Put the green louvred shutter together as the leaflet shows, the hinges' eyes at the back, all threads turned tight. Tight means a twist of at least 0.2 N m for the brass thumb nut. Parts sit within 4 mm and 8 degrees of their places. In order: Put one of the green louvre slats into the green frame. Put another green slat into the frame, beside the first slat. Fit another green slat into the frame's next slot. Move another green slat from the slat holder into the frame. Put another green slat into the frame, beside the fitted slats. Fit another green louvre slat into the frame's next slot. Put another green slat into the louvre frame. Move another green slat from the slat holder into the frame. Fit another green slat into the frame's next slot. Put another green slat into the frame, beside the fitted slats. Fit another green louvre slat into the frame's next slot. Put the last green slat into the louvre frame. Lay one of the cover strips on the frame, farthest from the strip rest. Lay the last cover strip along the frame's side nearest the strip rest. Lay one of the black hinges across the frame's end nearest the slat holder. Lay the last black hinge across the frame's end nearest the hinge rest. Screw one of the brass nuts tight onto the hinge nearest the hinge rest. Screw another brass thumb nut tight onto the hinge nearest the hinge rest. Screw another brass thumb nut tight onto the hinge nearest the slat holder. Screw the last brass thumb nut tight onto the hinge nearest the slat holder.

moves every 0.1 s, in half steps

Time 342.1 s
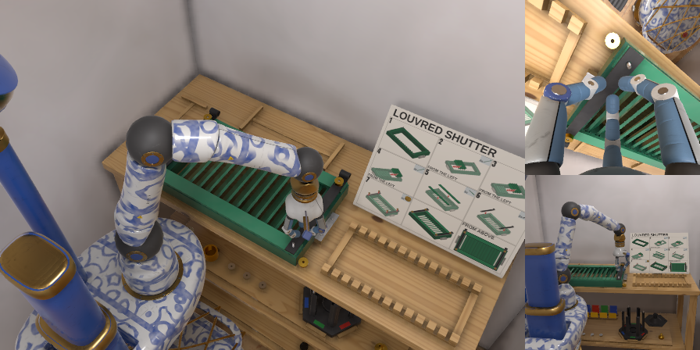C551 R517775429501600500411500546019t500482646i515509646m485509646e443680419

hold
hold
hold
R501498488500518504500t500494500i505503500m495503500
R501498479497538508500t500489500i510506500m491505500
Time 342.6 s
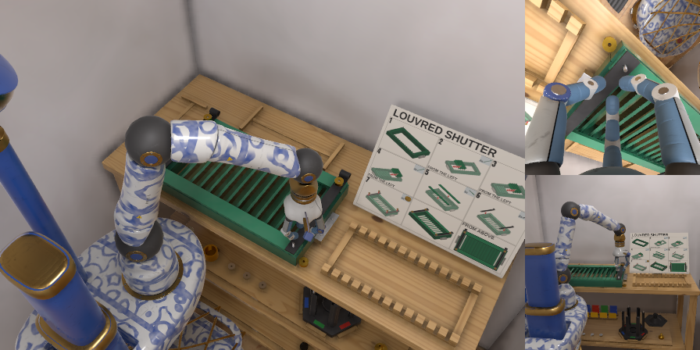C551 R517775428499600500412499547023t500481646i516509646m483510646e443680419

R502498472497548511500t500484500i514508500m487508500
R502498472496552513500t500484500i515509500m485508500
R502500470496552513500
R503504471497550513500
R502516474497546511500
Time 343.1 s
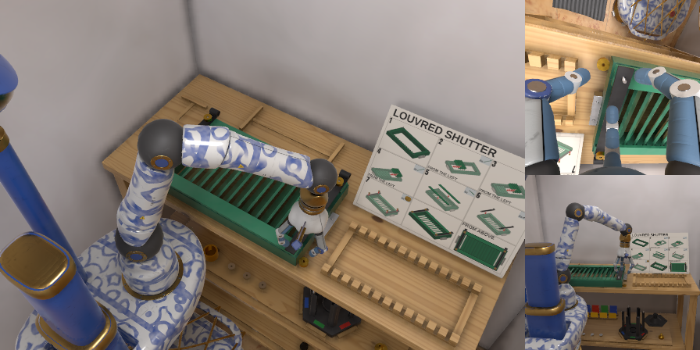C551 R517774420488599500442493581062t500461646i534520646m466519646e449682418

R501530479497538511500
R501542488498522505500
R500546496
R499546498
R500544500500500500500
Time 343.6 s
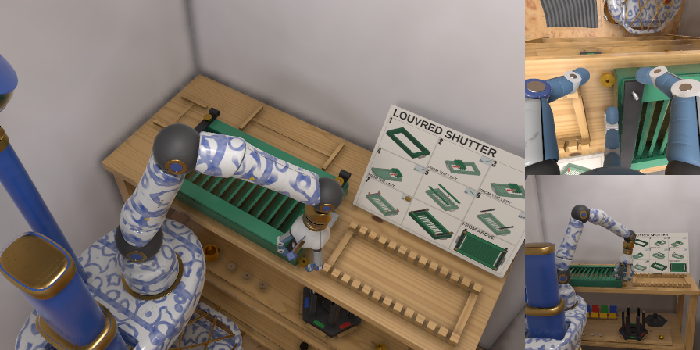C551 R517784417483599502459491591064t500460646i535520646m465520646e456685418

R500540500
R500532500
R500518500
hold
hold
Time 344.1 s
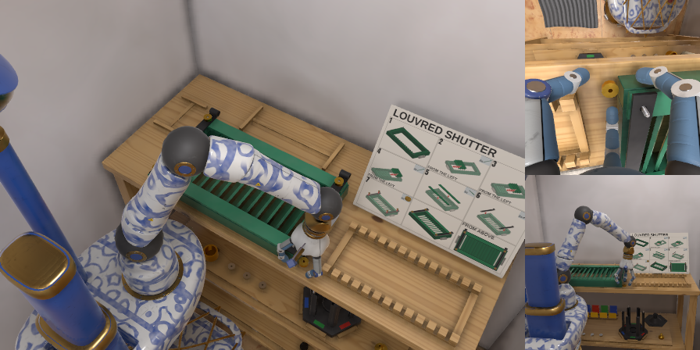C551 R517792417483599502459491591064t500460646i535520646m465520646e459687418

hold
R498510501
R496522500
R493522499
R491512496
